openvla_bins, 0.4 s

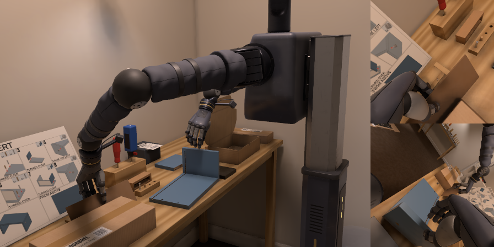R 59 81 1459, -14 95 28, -36 22 -91, 23, tips 15 28 125, 21 66 125, 4 66 126, -12 66 122, -28 69 109. L -273 245 1180, 31 95 2, 55 -17 -82, 2, tips 15 -35 125, 21 -53 126, 4 -51 126, -13 -52 122, -28 -53 109. Base. Camera 569, -4 -97 -23

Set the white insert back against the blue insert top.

124 115 140 128 141 131 61 128 128 128 128 128 128 128 128 128 128 128 128 128 128 128 124 107 128 128 128 129 0 132 99 111 126 145 119 129 136 124 129 132 127 128 131 128 128 128 128
